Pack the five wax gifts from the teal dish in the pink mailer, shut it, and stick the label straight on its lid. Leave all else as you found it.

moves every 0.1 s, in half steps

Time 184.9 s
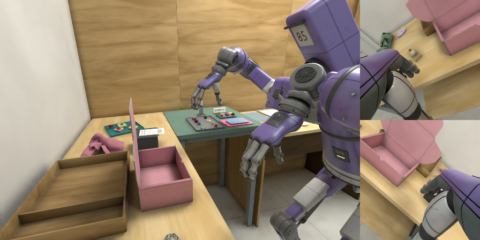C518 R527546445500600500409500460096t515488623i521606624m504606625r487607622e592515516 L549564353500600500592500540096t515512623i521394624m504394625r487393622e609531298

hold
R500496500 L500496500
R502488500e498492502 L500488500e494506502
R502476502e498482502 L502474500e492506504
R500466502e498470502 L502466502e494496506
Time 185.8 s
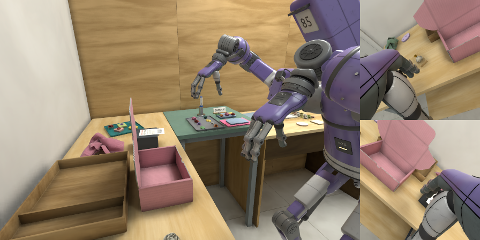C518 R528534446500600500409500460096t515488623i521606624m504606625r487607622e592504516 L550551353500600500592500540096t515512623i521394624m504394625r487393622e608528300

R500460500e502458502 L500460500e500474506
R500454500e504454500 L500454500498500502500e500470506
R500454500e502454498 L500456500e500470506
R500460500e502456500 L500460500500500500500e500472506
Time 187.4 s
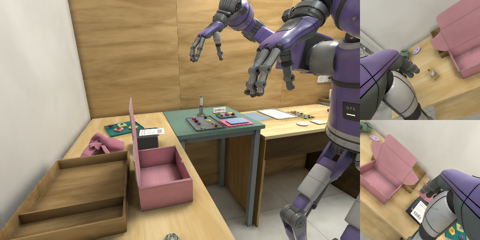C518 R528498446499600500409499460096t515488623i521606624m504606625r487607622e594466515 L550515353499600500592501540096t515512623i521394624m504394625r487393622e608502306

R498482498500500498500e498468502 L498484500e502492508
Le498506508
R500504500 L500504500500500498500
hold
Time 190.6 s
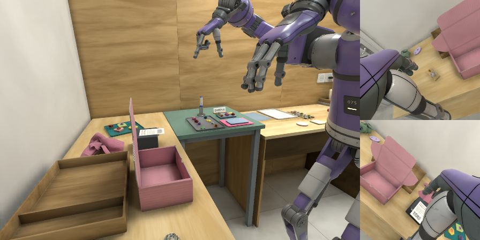C518 R527496446500600500409500460072t515488623i515606624m506543575r490540566e594462515 L549513353500600500592500540092t551489624i522382619m504384624r487389620e608502308

Lt514413454i504475480m500469484r496473484
Lt484435462i503485486m500481487r497481487
Li501494494m501490491r498490492
Lt488489494i501497496m501493493r499492492
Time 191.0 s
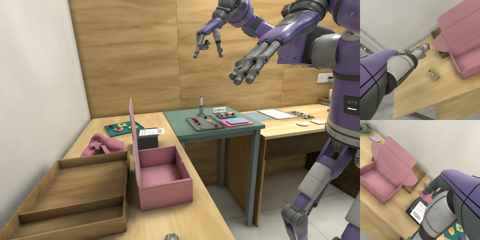C518 R527496446500600500409500460072t515488623i515606624m506543575r490540566e594462515 L549513353500600500592500540031t562400577i526358600m504351607r483361604e608502308

Lt493496498i500497496m500495495r499494493
hold
L502504500504502498500i500499499
L502514502508504496500
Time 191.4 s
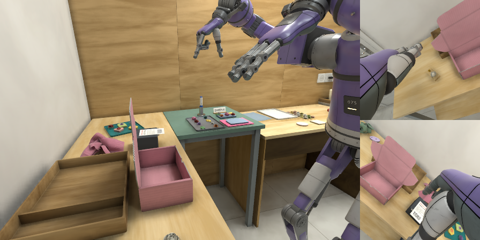C518 R527496446500600500409500460072t515488623i515606624m506543575r490540566e594462515 L549514353500600501592499540031t556396575i527356596m504346602r482355597e608503308

L504524504512506492500i500501501
L508532508518510489500
L512538508524512487500
L514546510531514485500e522556491
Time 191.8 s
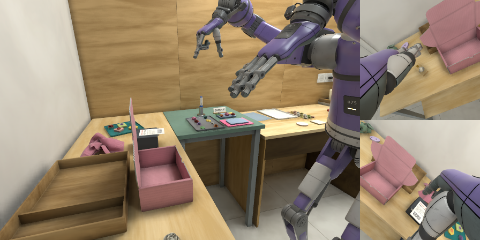C518 R527496446500600500409500460072t515488623i515606624m506543575r490540566e594462515 L551520355508599513594488533030t555396575i526357597m504346602r482355597e611509306

L518550511537516485500e528564491
L522552513543516485500e536568491
L526552511547516486500e546572490
L530548509550514488500e552572492
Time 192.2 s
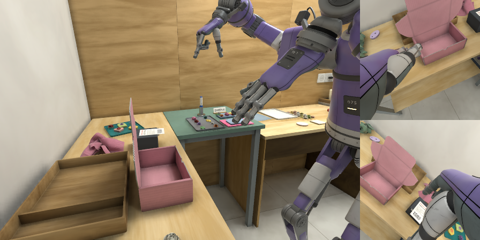C518 R527496446500600500409500460072t515488623i515606624m506543575r490540566e594462515 L556530358521590539594471516030t555396575i527357597m504346602r482355597e618522305

L532544505554510490500e562574494
L534538501556506492500e570572496
L534534493560502494500
L535528485562498498500
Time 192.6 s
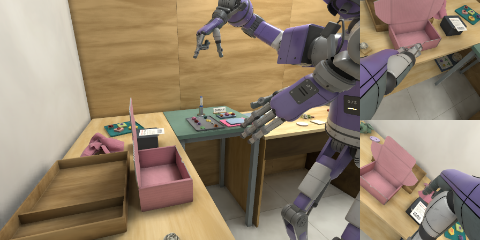C518 R527496446500600500409500460072t515488623i515606624m506543575r490540566e594462515 L563537360528566569593463497030t555396575i527357597m504346602r482355597e632537304

L533520475560492500500
L533516465556486502500
L532514453554480504500e600540506
L530512443552476504500e600528506
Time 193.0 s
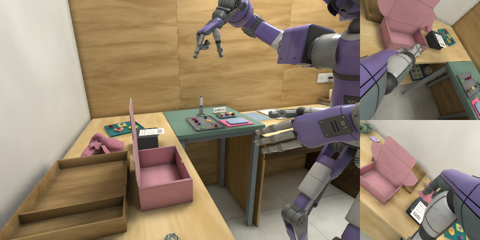C518 R527496446500600500409500460072t515488623i515606624m506543575r490540566e594462515 L570539354520533592594468491030t556396575i527357597m504346602r482355597e651548305

L530512433548470504500e600518506
L531510425542466505500e598510509
L531510419536464505500e594500509
L531508417532464503500e586492509
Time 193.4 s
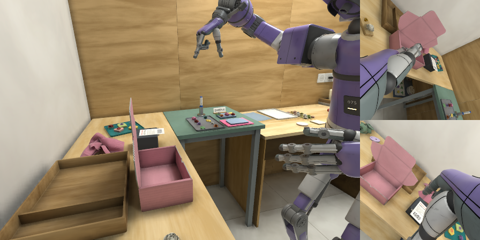C518 R527496446500600500409500460072t515488623i515606624m506543575r490540566e594462515 L575540339496504600596473505030t556396575i527357597m504346602r482355597e672550306

L531508419526464501500e578488507
L531508417522464501500e574482507
L529508421516466501500e564478504
L527506427514468500500e554476504
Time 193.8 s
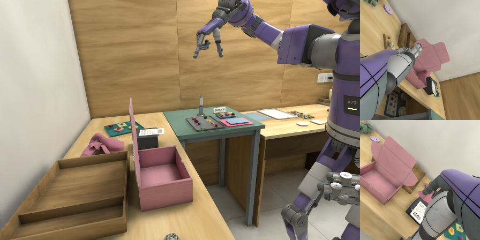C518 R527496446500600500409500460072t515488623i515606624m506543575r490540566e594462515 L580541322471488595593472525030t555396575i527357597m504346602r482355597e687546308

L526508433510472498500e548478504
L524506441508476498500e540478503
L520504449506478498500e532480501
L515502461504482498500e524482501
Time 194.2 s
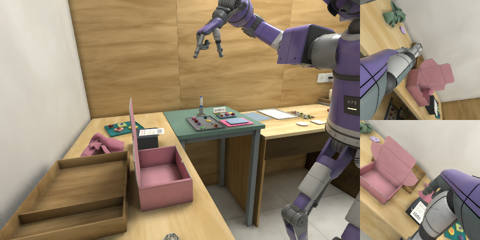C518 R527496446500600500409500460072t515488623i515606624m506543575r490540566e594462515 L584542309454483587587469539030t555396575i527357597m504346602r482355597e695542308

L513504470504486498500e518486501
L509502480502492500500e510490500
hold
hold
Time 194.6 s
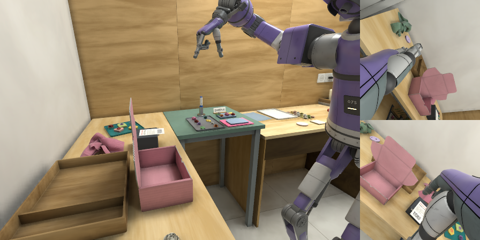C518 R527496446500600500409500460072t515488623i515606624m506543575r490540566e594461515 L586542304448482584583468545030t555396575i527357597m504346602r482355597e698540308

L500500500
hold
hold
R477520529500506500500t500504501i500496501
R454542560500512500500t500510501i500491501
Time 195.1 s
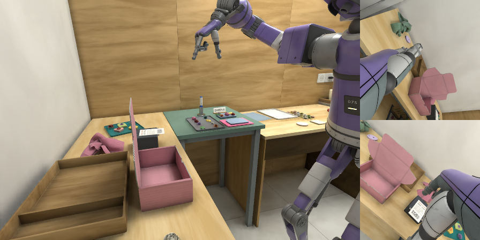C518 R525498449500600500407500462068t515490624i515603625m506543575r490540566e594463516 L586542304448482584584468545030t555396575i527357597m504346602r482355597e698540308

R441554578500514500500t500511501i500489501
R441554580500514500500t500513500i500487500
R443554578500514500500t500509500i500496500
R443552576502514500500t500509501i500490501m500500499r500500499
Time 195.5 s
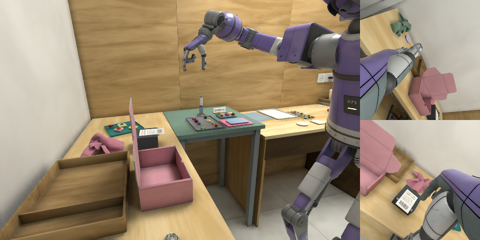C518 R513509465500600499404500471047t515505624i515590625m506543575r490540566e591476520 L586542304448482584584468545030t555396575i527357597m504346602r482355597e698540308

R443554578502516502500t500503500i500496500r500500499
R447556580502516502500t500507500i500493500e498540508
R457560581500516502500t501516498i501486499m500500497r500500498e510518508
R471562583502518500500t499500500i500499500m500500501r500500501e520490507
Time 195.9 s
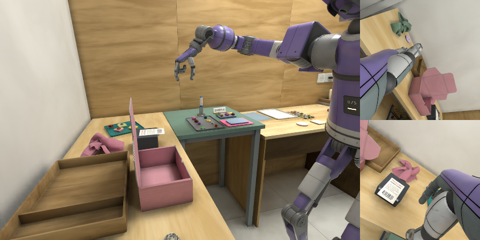C518 R503521481500600499402500482029t516517624i516577625m506543572r490540564e591484522 L586542304448482584584468545030t555396575i527357597m504346602r482355597e698540308

R487566584502520500500i499505500m500500501
R503570582502520500500t499491500
R519570581500520502500
R535572575500518500500
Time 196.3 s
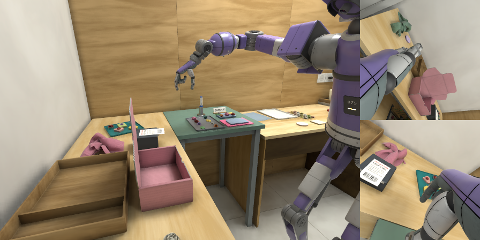C518 R504535498500600500400500496041t515508624i515585625m506543574r490540566e598478523 L586542304448482584584468545030t555396575i527357597m504346602r482355597e698540308

R545572572500518500500
R550572568500518500500
R552570566500518500500
R550566562500518500500
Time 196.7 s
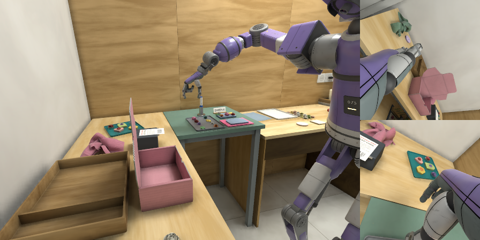C518 R514550512499600500400499509041t515508624i515585625m506543574r490540566e605472524 L586542304448482584584468545030t555396575i527357597m504346602r482355597e698540308

R533542541
hold
R500502502502502498500
hold
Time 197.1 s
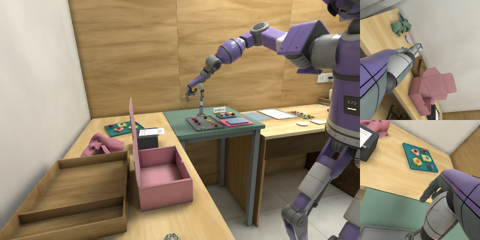C518 R517554516500600500401500513041t515508624i515585625m506543574r490540566e607471524 L586542304448482584584468545030t555396575i527357597m504346602r482355597e698540308

hold
hold
B503498500
B507493500
B513488501
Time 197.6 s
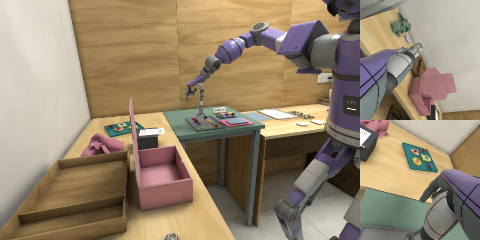C518 R516553516500600500401500513041t515508624i515585625m506543574r490540566e605471524 L585542304448482584584468545030t555396575i527357597m504346602r482355597e697540309

B519482501
B524478502
R498502500 B528474502
B532470502
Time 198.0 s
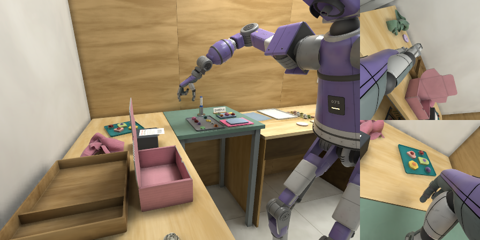C518 R503554519500600500401500512041t515508624i515585625m506543574r490540566e593471528 L574542308448482583583468545030t555396575i527357597m504346602r482355597e686540313

B535467501
B538464502
B540463502
B542461503
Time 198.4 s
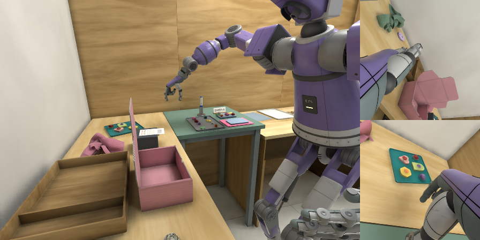C518 R483554526500600500401500512041t515508624i515585625m506543574r490540566e573471535 L554542315447482583583468546030t555396575i527357597m504346602r482355597e666540320

B542461502
B542460502
B542461502
B539464502
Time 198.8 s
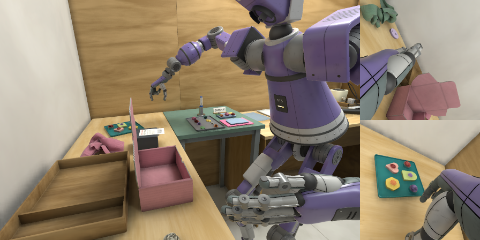C518 R460554532500600500401500511041t515508624i515585625m506543574r490540566e549471542 L532542322447482583583468546030t555396575i527357597m504346602r482355597e644540328

B537466502
B533469502
B530472502
B526476502
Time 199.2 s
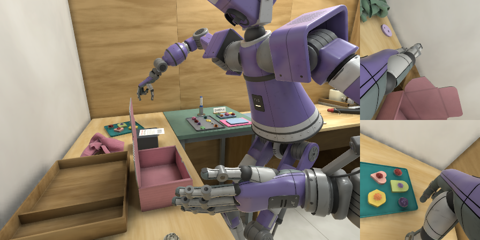C518 R441554538500600500401500510041t515508624i515585625m506543574r490540566e530471548 L514542328446482583582468547030t555396575i527357597m504346602r482355597e627540334

B522480501
B517484501
B511489500
B505495500
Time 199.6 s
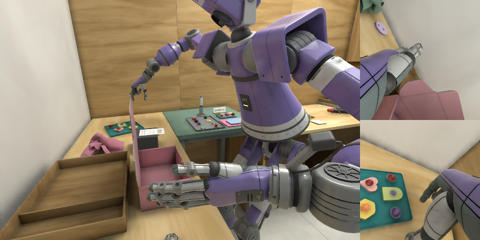C518 R430554540500600500401500510041t515508624i515585625m506543574r490540566e520471551 L505542331446482582582468547030t555396575i527357597m504346602r482355597e617540337

hold
hold
hold
hold
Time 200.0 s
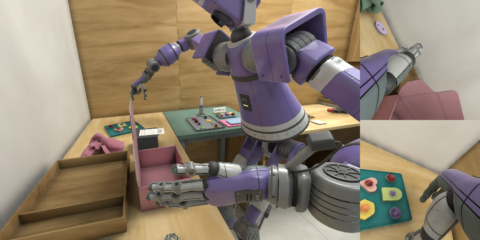C518 R431554540500600500401500510041t515508624i515585625m506543574r490540566e520471551 L505542330446482582582468547030t555396575i527357597m504346602r482355597e617540338

R465522486500510500500t500503500i500499500
R432542470500522500500
R414554461500528500500t501510500i501492500m500500499r500500499
R412554463500528500500t500502500i500498500m500501500r500500499
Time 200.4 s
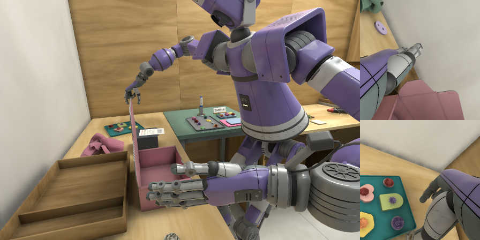C518 R420560536500600500402500522036t515512624i515583625m506543574r490540566e510482551 L505542331446482582582468547030t555396575i527357597m504346602r482355597e617540338

R414552463500528500500t500504500i500496500
R414552463500528502500t500498500i500501500m500500501r500500501
R412552461502530502500r500500501
R414552463502528502500
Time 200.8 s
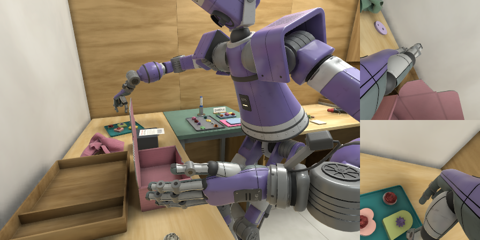C518 R402571529500600499409501541034t515514624i515581625m506544575r490540566e495508544 L505542331446482582582468547030t555396575i527357597m504346602r482355597e617540338

R412554459502528502500e419596407
R418550463502526500500
R448530473502518500500
R479514489
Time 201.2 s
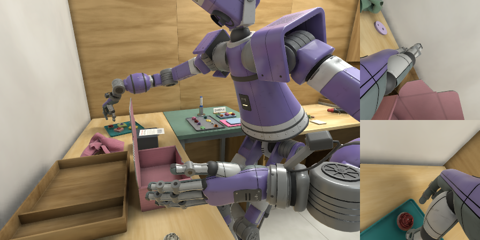C518 R387580521501600499417501556034t515513624i515581625m506544575r490540566e481523526 L505542331446482582582468547030t555396575i527357597m504346602r482355597e617540338

hold
hold
R500522500
R500544500
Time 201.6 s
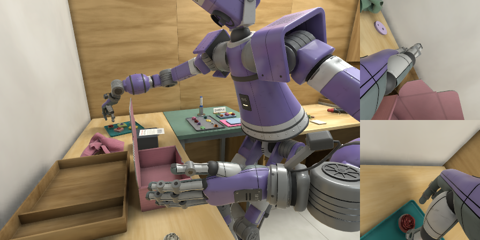C518 R387582521500600500417500556034t515513624i515581625m506544575r490540566e481524525 L505542331446482582582468547030t555396575i527357597m504346602r482355597e617540338

R500550500
R500542500
R500534500
R500528500
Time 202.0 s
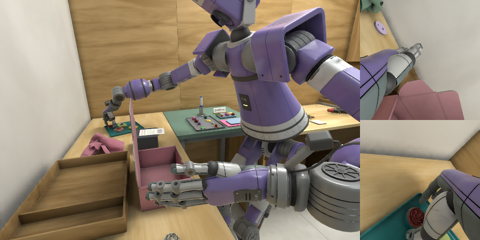C518 R387591521501600500417501556034t515513624i515581625m506544575r490540566e480528523 L505542331446482582582468547030t555396575i527357597m504346602r482355597e617540338

R500516502
hold
hold
hold
Rt500506500i500494500
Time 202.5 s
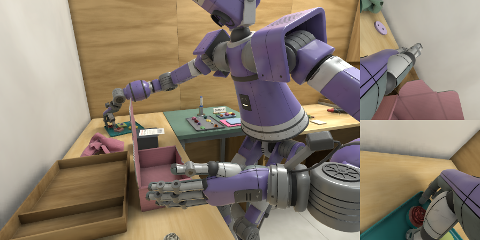C518 R387592522500600500417500556034t515513624i515581625m506544575r490540566e480528522 L505542331446482582582468547030t555396575i527357597m504346602r482355597e617540338

Rt500511500i500489500
Rt500512500i500488500
Rt500510500i500488500
Rt500501500i500496499
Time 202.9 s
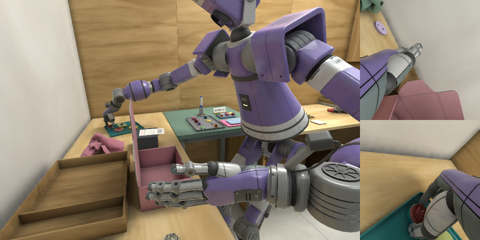C518 R387592522500600500417499556020t515524624i515575626m506543575r490540566e480528522 L505542331446482582582468547030t555396575i527357597m504346602r482355597e617540338

Rt500504499i501491498m500500498r500500498
Rt501508498i502487497m500500497r500500497
Rt501509498m500500497r500500497
Rt500509498i501488498m500500497r500500497
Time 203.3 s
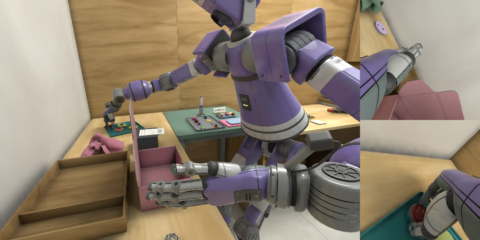C518 R387592522500600500417500556018t516525624i515573625m506544572r490540564e480528522 L505542331446482582582468547030t555396575i527357597m504346602r482355597e617540338

Rm500500497r500500497
Rt500509498m500500497r500500497
hold
Rm500500497r500501497
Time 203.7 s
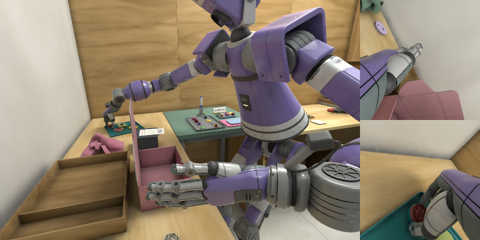C518 R387592522500600500417500556018t515525624i515573625m506544568r490540560e480528522 L505542331446482582582468547030t555396575i527357597m504346602r482355597e617540338

R502484498
R502448498m500500497r500501497
R504416494
R511406487500496500500t501510498m500501497r500501498
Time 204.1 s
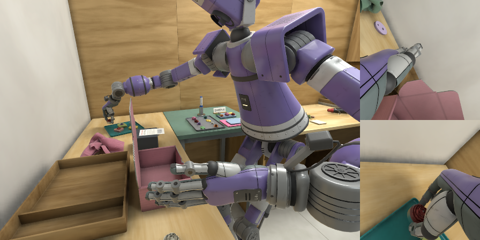C518 R388581521500600500417500556018t515525624i515572625m506544565r490542557e481525525 L505542331446482582582468547030t555396575i527357597m504346602r482355597e617540338

R526420465500494500500
R546442441500494500500e518470535
R559470419498494498500
R568482408498492498500
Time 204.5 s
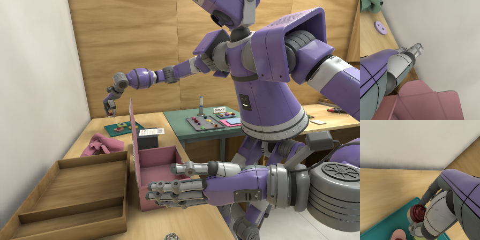C518 R397570508500600500415500552019t515525624i515572625m506545563r490542556e484519532 L505542331446482582582468547030t555396575i527357597m504346602r482355597e617540338

R570490406500490498500
R570492406500490500500
R570492406500490498500
R572494404498490498500
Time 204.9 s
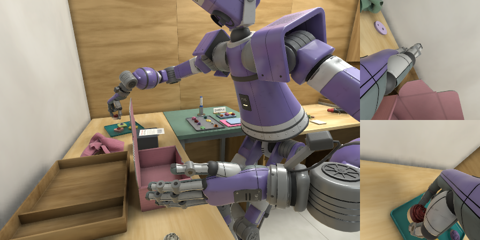C518 R411568489500600501411499546019t515525624i515572625m506545563r490542556e486520533 L505542331446482582582468547030t555396575i527357597m504346602r482355597e617540338

R570492406498490498500e489512483
R570492404498490498500e483518475
R568490406500490498500e480524467
R570494406500490498500e478532459
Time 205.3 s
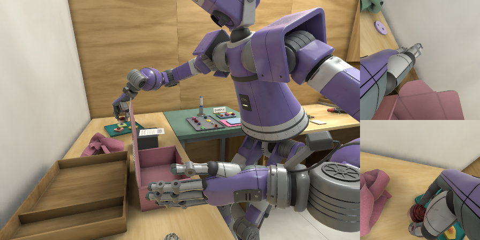C518 R426566470500600500408500539019t515525624i515572625m506545563r490542556e483524529 L505542331446482582582468547030t555396575i527357597m504346602r482355597e617540338

R570492408500492500500e477532451
R573494410500494500500e475536442
R573492412500494500500e476536436
R575496418500494498500e474528434
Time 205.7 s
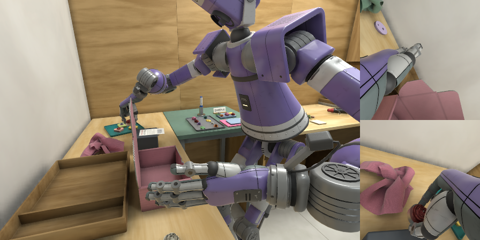C518 R441565452499600500406499535019t515525624i515572625m506545563r490542556e478531518 L505542331446482582582468547030t555396575i527357597m504346602r482355597e617540338

R579498417500494498500e456482437
R583498419500494498500e440434436
R585498425e436408424
R587500425e442408402
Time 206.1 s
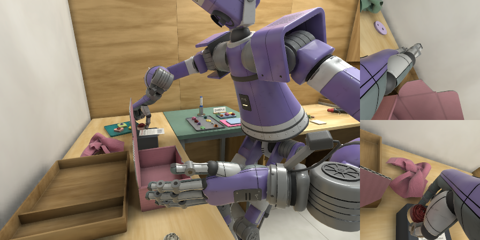C518 R458564435499600500405499532019t515525624i515572625m506545563r490542556e468521503 L505542331446482582582468547030t555396575i527357597m504346602r482355597e617540338

R583502425500504498500e453416381
R579500419500510498500e468428362
R572500410500516498500e489446349
R564502402500518498500e507464352
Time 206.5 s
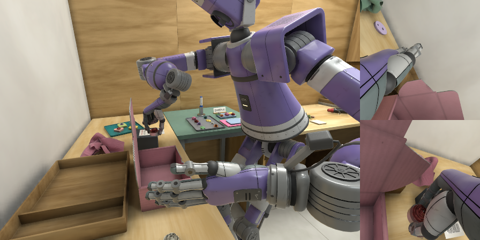C518 R473565418499600500408499539019t515525624i515572625m506545563r490542556e461507476 L505542331446482582582468547030t555396575i527357597m504346602r482355597e617540338

R556504399500520498500e520478361
R550506397498524498500e534478366
R546518405498524498500e541476378
R534540426498520500500e540482406
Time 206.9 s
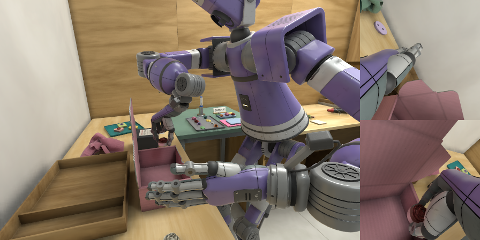C518 R483567398500600500415500553019t515525624i515572625m506545563r490542556e467502448 L505542331446482582582468547030t555396575i527357597m504346602r482355597e617540338

R521564455500514500500e532504438
R507574480e520524467
R500578496e511538489
R500580502e508550496
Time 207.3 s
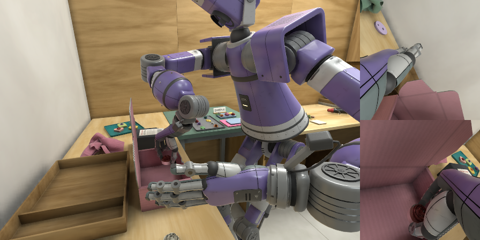C518 R485583394500600500418500557019t515525624i515572625m506545563r490542556e472506439 L505542331446482582582468547030t555396575i527357597m504346602r482355597e617540338

R500570500e508558504
R500552500e506552508
R500530502
R500514502
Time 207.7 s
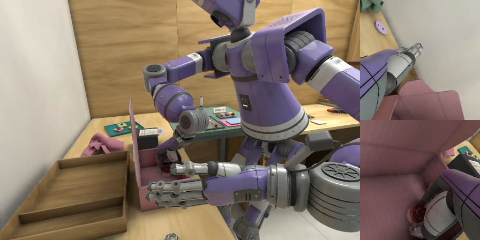C518 R485592394500600500418500557019t515525624i515572625m506545563r490542556e474516440 L505542331446482582582468547030t555396575i527357597m504346602r482355597e617540337

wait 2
Rt500509498i501492499r500501500
Rt500503500i501497500
R500502500t500499500i500501500r500499500
Rt500499500r500499500
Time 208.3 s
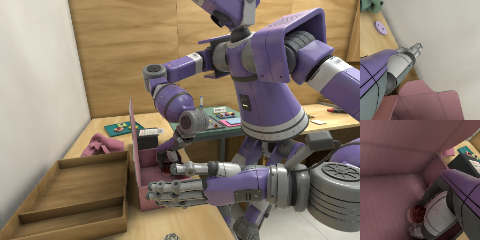C518 R485592394500600500418500557020t515523624i515572625m506545563r490543556e474516440 L505542331446482582582468547030t555396575i527357597m504346602r482355597e617540337

Rt500498500i500502500
Rt500498500i500503500
Rt500493500i500506500m500500501r500500501
Rt500492500i500507500m500499505r500499505
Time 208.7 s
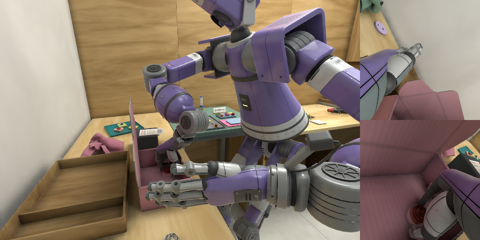C518 R485592394500600500418500557026t515520624i515576625m506545564r490542556e474516440 L505542331446482582582468547030t555396575i527357597m504346602r482355597e617540338

Rt500491500i500507500m500498507r500499505
Rt500493500i500505500m500499507r500499505
R500498500m500500506r500499505
R500466500i501503500r500499505
